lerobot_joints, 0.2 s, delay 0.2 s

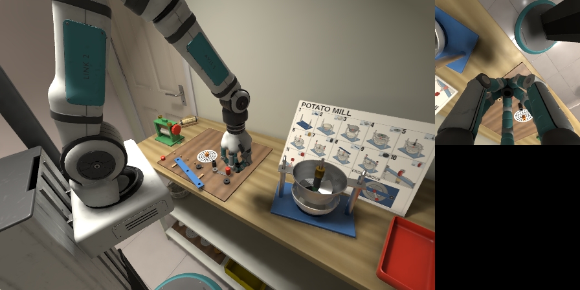R joints 5 14 133 1 34 -106, 435 -33 1189, 0 0 -100, -17 98 1, 16, tips 0 -16 146, 15 -5 145, 9 13 145, -10 13 146, -15 -5 145. Torso joints 956. Base. Camera 96 -456 1650, 44 70 -56, 81 -58 -10
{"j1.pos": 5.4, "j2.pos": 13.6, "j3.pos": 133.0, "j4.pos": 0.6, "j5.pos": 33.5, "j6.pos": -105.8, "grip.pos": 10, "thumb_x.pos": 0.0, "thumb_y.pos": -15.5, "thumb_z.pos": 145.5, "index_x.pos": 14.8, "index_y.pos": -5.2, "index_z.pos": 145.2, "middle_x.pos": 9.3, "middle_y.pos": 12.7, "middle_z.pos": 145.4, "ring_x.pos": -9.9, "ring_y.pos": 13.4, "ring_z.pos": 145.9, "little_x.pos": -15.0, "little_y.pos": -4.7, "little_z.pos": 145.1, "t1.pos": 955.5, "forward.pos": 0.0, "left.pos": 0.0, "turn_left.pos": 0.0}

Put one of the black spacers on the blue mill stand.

{"j1.pos": 13.3, "j2.pos": 15.8, "j3.pos": 120.0, "j4.pos": -0.1, "j5.pos": 44.3, "j6.pos": -107.9, "grip.pos": 1, "thumb_x.pos": 0.0, "thumb_y.pos": -7.0, "thumb_z.pos": 141.0, "index_x.pos": 6.8, "index_y.pos": -1.2, "index_z.pos": 140.7, "middle_x.pos": 2.8, "middle_y.pos": 3.2, "middle_z.pos": 139.9, "ring_x.pos": -3.4, "ring_y.pos": 2.4, "ring_z.pos": 139.4, "little_x.pos": -5.0, "little_y.pos": -2.7, "little_z.pos": 139.6, "t1.pos": 955.5, "forward.pos": 0.0, "left.pos": 0.0, "turn_left.pos": 0.0}
